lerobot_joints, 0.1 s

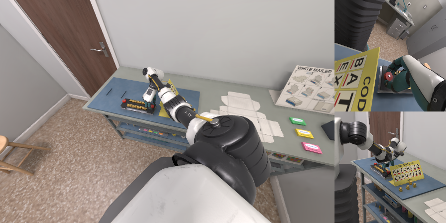R joints 43 24 51 53 -110 -106, 491 -355 920, 0 0 -100, -17 98 0, 22, tips 15 29 124, 23 66 125, 6 65 125, -10 40 65, -21 39 59. Torso joints 453. Base. Head -46 53. Camera 45 -58 1548, 42 -43 -80, -72 -70 0
{"j1.pos": 43.3, "j2.pos": 24.1, "j3.pos": 51.0, "j4.pos": 53.0, "j5.pos": -110.2, "j6.pos": -106.3, "grip.pos": 23, "thumb_x.pos": 15.0, "thumb_y.pos": 28.7, "thumb_z.pos": 124.4, "index_x.pos": 23.1, "index_y.pos": 66.4, "index_z.pos": 125.2, "middle_x.pos": 6.3, "middle_y.pos": 64.8, "middle_z.pos": 125.2, "ring_x.pos": -9.8, "ring_y.pos": 40.2, "ring_z.pos": 65.2, "little_x.pos": -21.0, "little_y.pos": 39.1, "little_z.pos": 58.8, "t1.pos": 453.4, "forward.pos": 0.0, "left.pos": 0.0, "turn_left.pos": 0.0, "pan.pos": -45.8, "tilt.pos": 52.8}

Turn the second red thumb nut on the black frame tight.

{"j1.pos": 33.1, "j2.pos": 28.2, "j3.pos": 66.9, "j4.pos": 61.2, "j5.pos": -100.9, "j6.pos": -84.2, "grip.pos": 7, "thumb_x.pos": 15.0, "thumb_y.pos": 35.8, "thumb_z.pos": 122.4, "index_x.pos": 23.2, "index_y.pos": 64.4, "index_z.pos": 125.1, "middle_x.pos": 6.3, "middle_y.pos": 61.8, "middle_z.pos": 124.2, "ring_x.pos": -9.8, "ring_y.pos": 40.2, "ring_z.pos": 62.2, "little_x.pos": -21.0, "little_y.pos": 39.1, "little_z.pos": 56.4, "t1.pos": 453.4, "forward.pos": 0.1, "left.pos": 0.0, "turn_left.pos": 0.0, "pan.pos": -45.8, "tilt.pos": 52.8}
